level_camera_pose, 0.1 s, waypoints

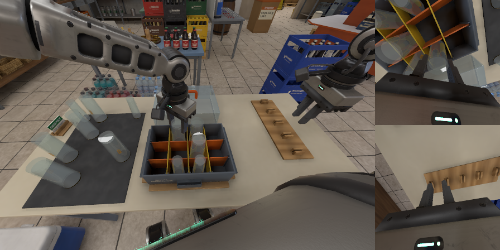R 359 288 274, 0 100 1, -4 -1 100, 22. L -34 337 276, -1 100 0, -79 -1 61, 46. Base. Head -19 50. Camera 460, 0 77 64, 100 0 0
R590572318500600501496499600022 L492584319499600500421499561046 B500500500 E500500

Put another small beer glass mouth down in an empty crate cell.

R590572319 L492584319500600500421500562056 E501500
